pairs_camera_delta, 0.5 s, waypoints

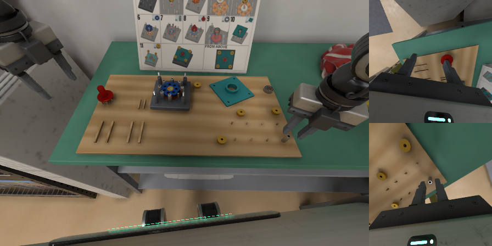R 278 21 385, 0 56 83, 90 36 -24, 24. L -317 -97 383, -1 56 83, 44 -74 51, 67. Base. Head -6 56. Camera 390, 0 -56 -83

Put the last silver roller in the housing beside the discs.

R: position x=-3 y=+9 z=+11 rotation rx=+0.0 ry=+0.3 rz=+0.4 | L: grip=-1 | base forward=+0 left=+0 turn_left=+0.0
